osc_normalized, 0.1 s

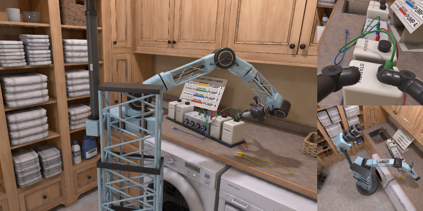R 422 -613 1202, 63 69 -35, 76 -65 10, 26, tips 0 -26 158, 30 124 157, 0 23 160, -30 124 157. Base. Camera -1172 -322 1669, 95 16 -27, 18 -98 2

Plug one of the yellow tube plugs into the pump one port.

[-0.072, 0.050, 0.032, -0.116, 0.044, 0.125, 0.67, 0.000, 0.000, 0.000, 0.000, 0.000, 0.000, 0.000, 0.000, 0.000, 0.000, 0.000, 0.000, 0.000, 0.000, 0.000]
